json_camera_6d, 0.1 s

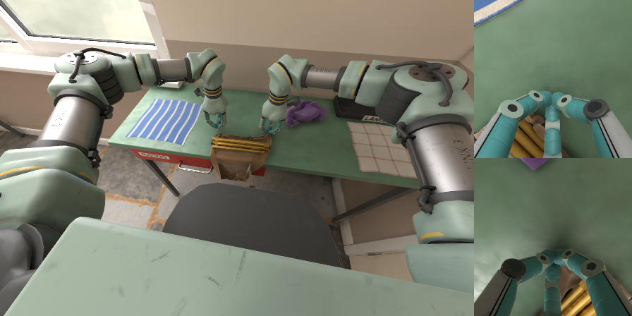R 133 -114 651, 0 53 85, -15 84 -52, 0, tips 0 -5 148, 5 3 148, -9 4 148. L -80 -141 666, 0 53 85, 17 -84 52, 0, tips 0 5 146, 6 -5 147, -6 -4 148. Base. Head 10 56. Camera 1243, 0 -56 -83
{"right": {"position": [0.133, -0.114, 0.651], "rotation": [0.988, 0.133, -0.077, -0.154, 0.838, -0.523], "gripper": 0.000, "thumb": [0.000, -0.005, 0.148], "index": [0.005, 0.003, 0.148], "middle": [-0.009, 0.004, 0.148]}, "left": {"position": [-0.080, -0.141, 0.666], "rotation": [-0.986, -0.142, 0.089, 0.168, -0.838, 0.520], "gripper": 0.000, "thumb": [0.000, 0.005, 0.146], "index": [0.006, -0.005, 0.147], "middle": [-0.006, -0.004, 0.148]}, "base": [0.000, 0.000, 0.000], "head": [0.173, 0.976]}

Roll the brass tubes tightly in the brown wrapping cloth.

{"right": {"position": [0.134, -0.116, 0.653], "rotation": [0.988, 0.132, -0.077, -0.153, 0.839, -0.522], "gripper": 0.049, "thumb": [0.000, 0.028, 0.123], "index": [-0.030, -0.018, 0.111], "middle": [0.030, -0.018, 0.111]}, "left": {"position": [-0.081, -0.144, 0.669], "rotation": [-0.986, -0.143, 0.087, 0.168, -0.838, 0.519], "gripper": 0.000, "thumb": [0.000, 0.003, 0.144], "index": [0.001, -0.002, 0.144], "middle": [0.000, -0.002, 0.144]}, "base": [0.000, 0.000, 0.000], "head": [0.172, 0.976]}
